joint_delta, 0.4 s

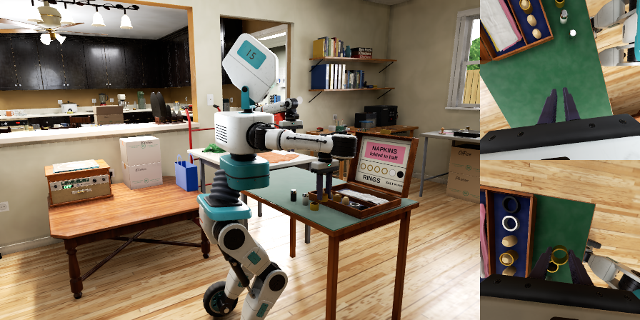R joints 88 58 -95 128 85 -85 -31, 350 -220 91, 0 0 -100, -98 -20 0, 41. L joints 100 46 -81 113 -77 102 -21, 398 183 238, 0 0 -100, -100 0 0, 16. Torso joints 281. Base. Camera -496 -1417 578, 34 92 -21, 94 -35 -2

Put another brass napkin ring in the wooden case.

R500376518386516490509496
